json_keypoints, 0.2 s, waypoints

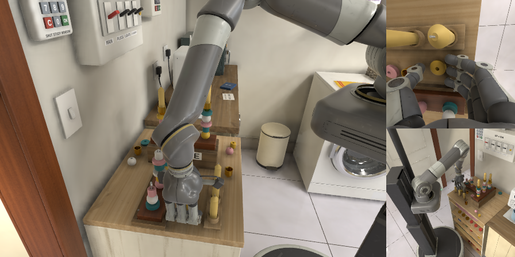R 321 411 20, 2 -15 -99, -57 81 -13, 50, tips 0 -73 176, 30 -4 167, 0 0 171, -30 -4 167. Base. Camera -44 728 564, 65 -59 -48, -66 -75 2
{"arm": {"points": [319.1, 429.2, 139.1, 341.3, 382.5, 25.2, 300.9, 439.3, 15.8], "thumb": [0.0, -73.4, 176.2], "index": [30.3, -3.6, 167.2], "middle": [0.0, 0.2, 170.8], "ring": [-30.3, -3.8, 167.0]}, "base": [0.0, 0.0, 0.000]}

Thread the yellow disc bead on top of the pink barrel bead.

{"arm": {"points": [318.5, 429.2, 132.3, 340.8, 382.8, 18.3, 300.3, 439.7, 9.0], "thumb": [0.0, -73.2, 176.0], "index": [30.3, -3.0, 167.5], "middle": [0.0, 0.6, 171.1], "ring": [-30.3, -3.5, 167.5]}}
